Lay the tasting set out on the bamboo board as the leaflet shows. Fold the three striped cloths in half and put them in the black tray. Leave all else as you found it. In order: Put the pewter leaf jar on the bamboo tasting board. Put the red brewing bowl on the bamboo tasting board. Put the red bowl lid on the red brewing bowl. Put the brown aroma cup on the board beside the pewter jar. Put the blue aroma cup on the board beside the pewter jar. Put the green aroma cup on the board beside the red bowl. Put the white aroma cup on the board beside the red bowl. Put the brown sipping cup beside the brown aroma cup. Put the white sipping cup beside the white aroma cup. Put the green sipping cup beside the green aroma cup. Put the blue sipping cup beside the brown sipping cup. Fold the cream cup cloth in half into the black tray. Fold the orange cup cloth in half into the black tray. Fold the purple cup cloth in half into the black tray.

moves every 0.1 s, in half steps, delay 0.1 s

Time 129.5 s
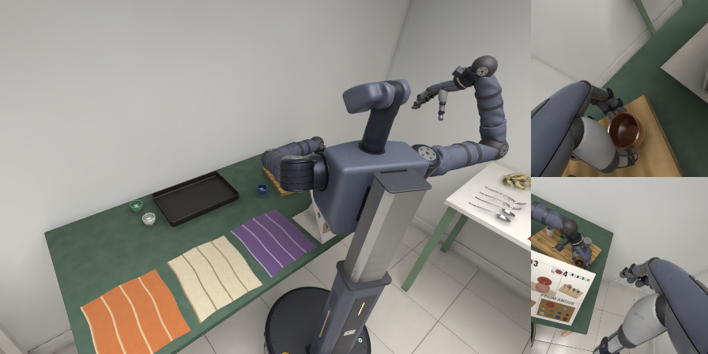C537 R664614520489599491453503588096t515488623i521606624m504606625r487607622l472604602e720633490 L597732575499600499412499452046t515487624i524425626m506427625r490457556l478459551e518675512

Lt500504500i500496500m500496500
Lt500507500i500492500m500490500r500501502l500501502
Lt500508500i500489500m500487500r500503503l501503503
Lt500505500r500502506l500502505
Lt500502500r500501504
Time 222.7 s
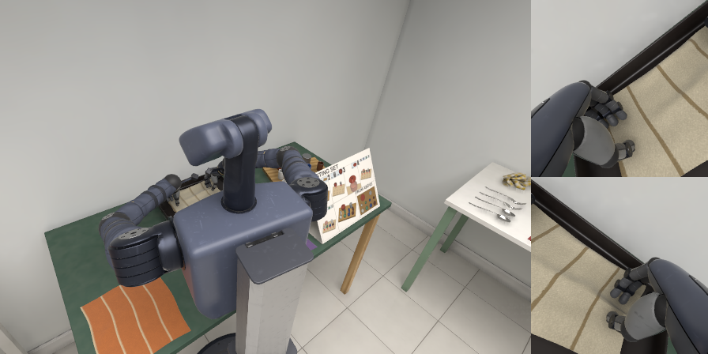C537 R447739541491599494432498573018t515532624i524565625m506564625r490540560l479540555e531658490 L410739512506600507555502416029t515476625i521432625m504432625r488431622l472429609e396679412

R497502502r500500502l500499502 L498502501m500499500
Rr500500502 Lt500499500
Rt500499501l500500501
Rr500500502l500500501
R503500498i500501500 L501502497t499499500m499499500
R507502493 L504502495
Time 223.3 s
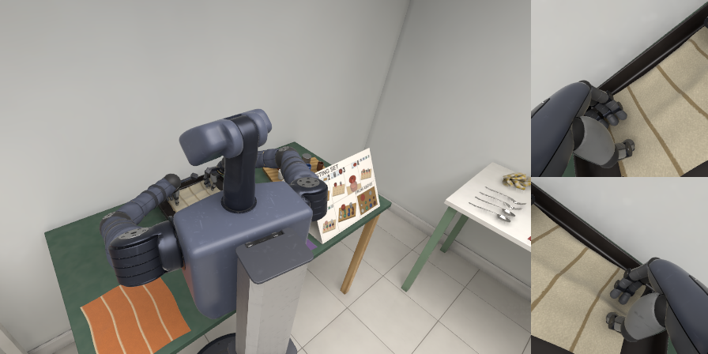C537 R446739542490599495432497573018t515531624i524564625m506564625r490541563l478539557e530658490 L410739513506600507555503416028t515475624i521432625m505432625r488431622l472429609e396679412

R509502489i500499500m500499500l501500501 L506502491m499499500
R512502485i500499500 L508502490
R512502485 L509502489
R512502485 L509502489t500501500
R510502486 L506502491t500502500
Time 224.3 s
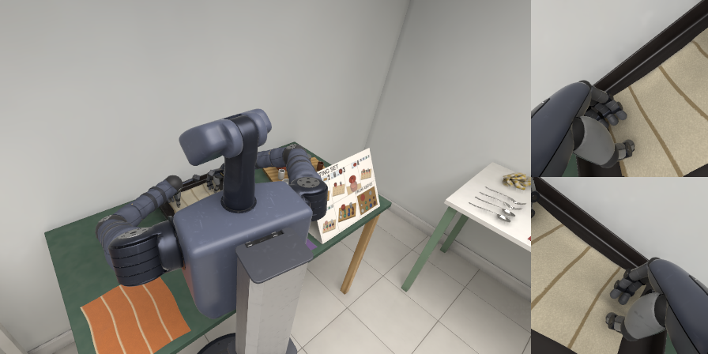C537 R451737536491599494432498573018t515530624i524564625m506563625r490541565l479539558e538655491 L412737509506600507555502416029t515475625i521432625m504431625r488431622l472429609e394680409

R523450470r500499501 L525450469e475486488
R529458464 L529458461
R519474475500500500500 L522474471
R506490491
hold
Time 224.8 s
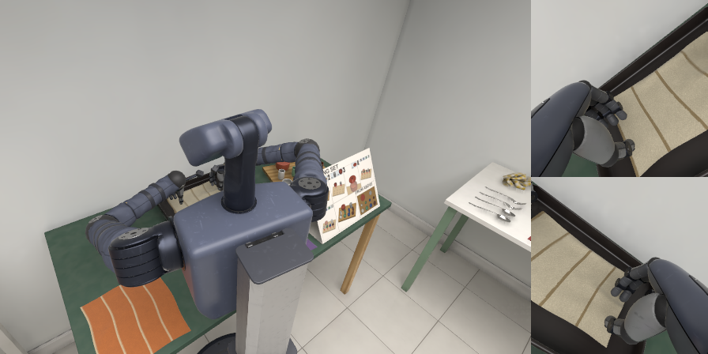C537 R456726530490599495432497573027t515526624i524568625m506568625r490540566l479539559e549649491 L418726501506600507555503416028t515475625i521432625m504431625r488431622l472429609e388678406

L498502501
hold
Lt500503500i500496501m500499500
Lt500512502i501485503m500491502r500507497l501504500
Lt500525501i502473501m501478502r502526478l505520492
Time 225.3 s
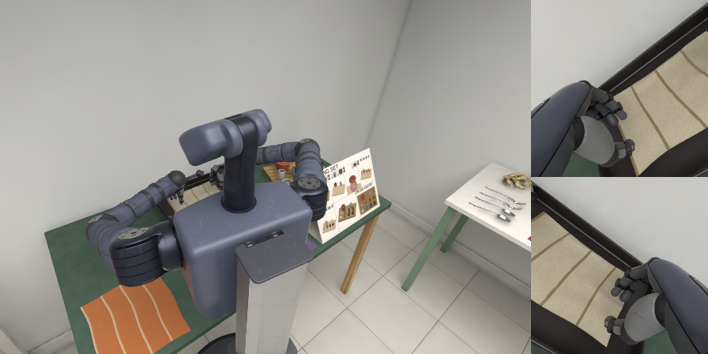C537 R456726529491599495432497573027t515526624i524568625m506568625r490540566l479539559e549649491 L418726501506600507555502416029t515475625i521431626m504431625r488431622l472429609e388678406

Lt500531498i502471498m502470500r502527461l507532473
Lt500525496i501480496m502473498r504515456l505525457
Lt500514497i501490497r501504472l503510465
Lr500501488
Lr500501493l501500495
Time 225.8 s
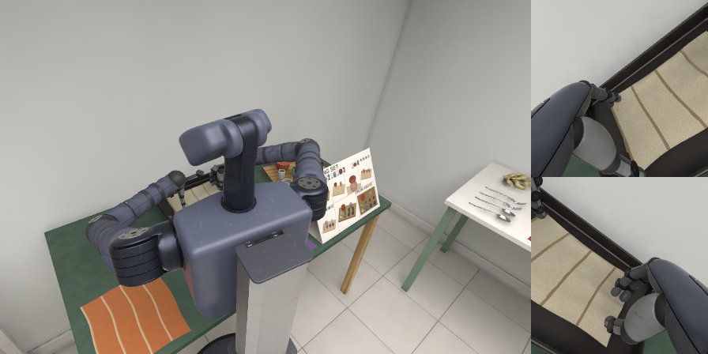C537 R456726529491599495432497573027t515526624i524568625m506568625r490540566l479539559e549649491 L418726501506600507555502416096t515511623i523398626m506396626r490459573l479462567e388678406

Lr500500498l500500498
Rt500501500 Lt500490502i500502500m500505500r500499497l500499497
R502502499t500508498i500497499m500498499 L501502497501500502500t500488502i500509500m500512500
R502504499503500501500t500502500i500497500m500497500 L502504496t500487501m500512500
R502504499t501508498i500497499m500497499r500500499l500500499 L502506496t500490500i500505498m500512500
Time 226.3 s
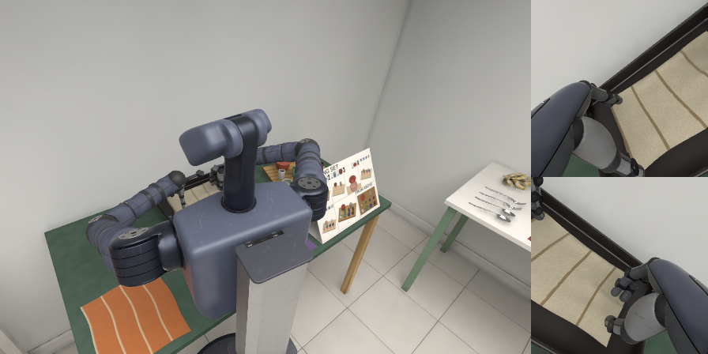C537 R456726529491599495432497573024t515528624i524567625m506568625r490540566l479539559e549649491 L418726501506600507555503416087t515504625i524404627m506400625r490459567l479461560e388678406

R501504497t502515495i499493498m499493498r500500497l500500497 L502504496501500502500t500491499i500507499m500512500
R501504497502500499500t500502500i500499500m500499500r500501500l501500500 L501504494t500490500i500510500m500512500
R502504499503500501500t500504499i500498500m500498500r500501499l501500499 L499506496501500502500t500489500i500512500m500512500
R502504499503500501500t499489503i501504502m500503502r500500502l500500502 L499506496t500489500i500511500m500512500
R503506498 L502504496501500502500t500491500i500512500m500512500
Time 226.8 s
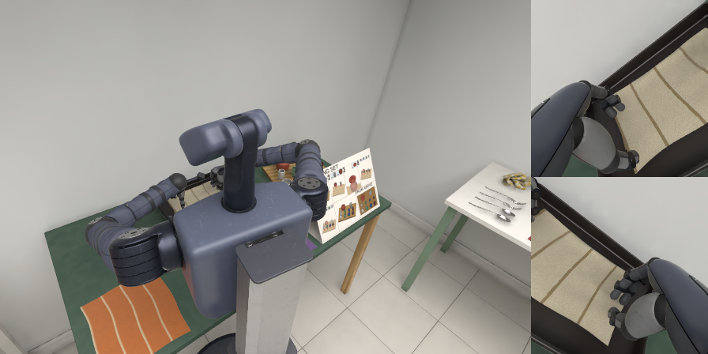C537 R456728529490599497432496573011t516537622i523562624m506563624r490540565l479539558e549650491 L419728500504600508555504416054t515488625i524418626m506420625r490459566l479461560e388679405

R502506499503500501500 L502504496t500491500i500511500m500505500
R502504499e500498500 L502504496499500503500t500492500i500506500m500505500
R501504497 L499504496t500496500i500503500
R501504497502500499500 L499504496501500502500i500502500m500501500
R502506496 L499506496t500494498i500504499m500504499r500500499l500500499
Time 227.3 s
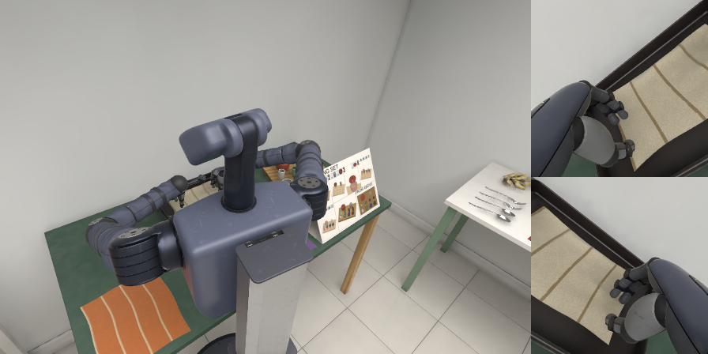C537 R457729529490599499432494573021t515529624i524565626m506565625r490540566l478539560e549650491 L419729499503600508554506416028t515475625i524432626m506432625r490459566l479461560e388680405

R501504497503500501500 L502506496501500502500t500499500i500500499m500501500r500501500
R502504499 L502504496i500499500
R503504498503500501500 L502504496501500502500
R502504499 L501504497m500499500
R502506499503500501500 L499504496501500502500
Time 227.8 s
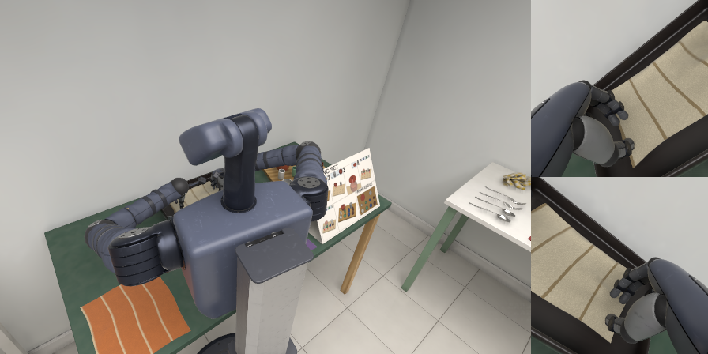C537 R457730528490600501432493573021t515528624i524565626m506565625r490540566l478539560e550652491 L419731498501600509554507416026t515474625i524433625m506433625r490460566l479461559e388681404

L499504496
R502506499502502499500 L502506496501500502500
R502510496 L502510496
R502516496 L502516496
R503518498 L502518496
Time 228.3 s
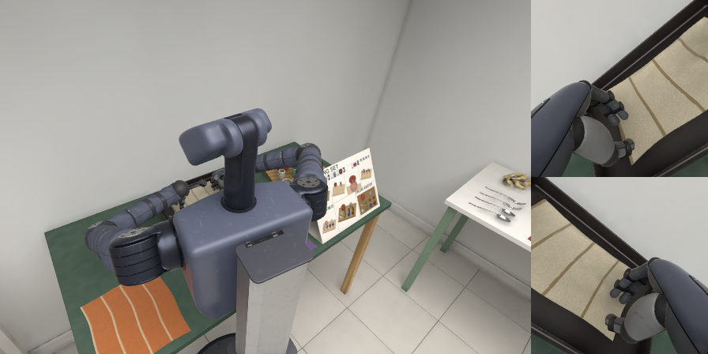C537 R458732528490600502432492573021t515528624i524565626m506565625r490540566l478539560e550653490 L419732497500599510554509416026t515474625i524433625m506433625r490460566l479461559e389682403

R502518496 L503518498
R501516497 L502516499
R500512500 L500512500
R502512499 L499512498
R501512497 L501512497
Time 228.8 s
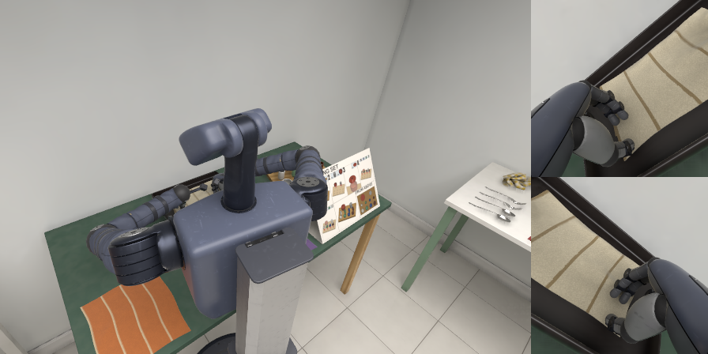C537 R458737527491600503432492573021t515528624i524565626m506565625r490540566l478539560e550656490 L420737497500599510554509416026t515474625i524433625m506433625r490460566l479461559e390684402

R499512498 L502512499
R500510500 L500510500
hold
hold
L498506501
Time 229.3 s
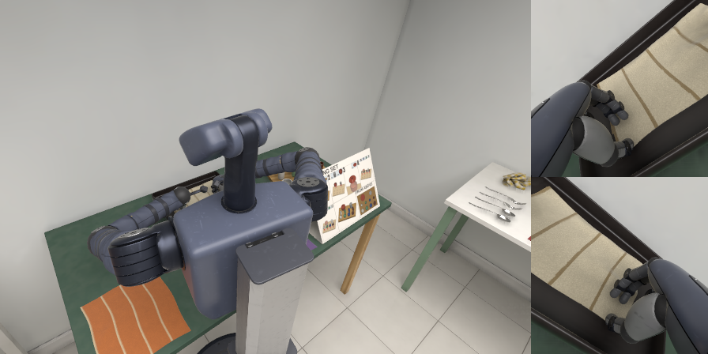C537 R458739527490599503432491573021t515529624i524565626m506565625r490540566l478539560e549657490 L420739496500599510554509416026t515473624i524433625m506433625r490460566l479461559e390685402

Rt500499501
Rt500503501i500494500m500495500 Lt501495500i500505500m500505500
R498506501498500497500 L498506501496500498500
R499506503495500496500t500505500i500494500m500495500 L498506501493500497500t500495500i500505500m500505500
Rt500506500i500494500m500495500 Lt500496500i500505500m500505500
R501506502499500498500t500506500i500494500m500495500 Lt500496500i500505500m500505500
